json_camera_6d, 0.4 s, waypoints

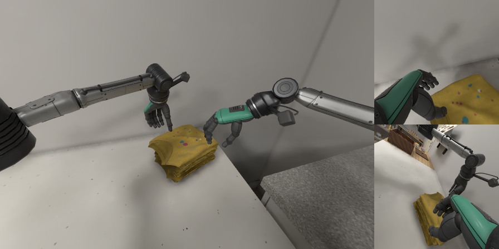R 96 54 449, -21 80 56, -96 -29 6, 32, tips 15 23 124, 21 70 126, 4 71 126, -13 71 122, -28 73 109. L -88 4 570, 21 86 46, 61 25 -75, 58, tips 15 -10 125, 21 -84 126, 4 -84 126, -13 -84 122, -28 -87 109. Base. Head -2 22. Camera 1270, 1 -85 -53
{"right": {"position": [0.096, 0.054, 0.449], "rotation": [-0.207, 0.524, -0.826, -0.956, -0.288, 0.058], "gripper": 0.032, "thumb": [0.015, 0.023, 0.124], "index": [0.021, 0.070, 0.126], "middle": [0.004, 0.071, 0.126], "ring": [-0.013, 0.071, 0.122], "little": [-0.028, 0.073, 0.109]}, "left": {"position": [-0.088, 0.004, 0.570], "rotation": [0.764, -0.440, 0.471, 0.610, 0.254, -0.751], "gripper": 0.058, "thumb": [0.015, -0.010, 0.125], "index": [0.021, -0.084, 0.126], "middle": [0.004, -0.084, 0.126], "ring": [-0.013, -0.084, 0.122], "little": [-0.028, -0.087, 0.109]}, "base": [0.000, 0.000, 0.000], "head": [-0.034, 0.385]}

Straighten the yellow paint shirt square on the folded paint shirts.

{"right": {"position": [0.096, 0.054, 0.449], "rotation": [-0.207, 0.523, -0.827, -0.956, -0.288, 0.058], "gripper": 0.032, "thumb": [0.015, 0.023, 0.124], "index": [0.021, 0.070, 0.126], "middle": [0.004, 0.071, 0.126], "ring": [-0.013, 0.071, 0.122], "little": [-0.028, 0.073, 0.109]}, "left": {"position": [-0.079, 0.017, 0.591], "rotation": [0.756, -0.462, 0.463, 0.609, 0.238, -0.757], "gripper": 0.059, "thumb": [0.015, -0.010, 0.125], "index": [0.021, -0.084, 0.126], "middle": [0.004, -0.084, 0.126], "ring": [-0.013, -0.085, 0.122], "little": [-0.028, -0.087, 0.109]}, "base": [0.000, 0.000, 0.000], "head": [-0.034, 0.385]}
